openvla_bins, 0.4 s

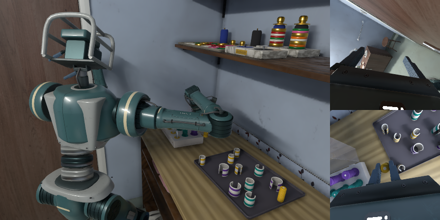R 218 89 1114, 41 82 39, 15 36 -92, 23. L -567 -220 1142, -88 48 -5, 34 68 65, 110. Base. Camera 667, 1 -93 -36

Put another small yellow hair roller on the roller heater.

74 108 177 128 114 123 44 128 128 128 128 128 128 255 128 128 128
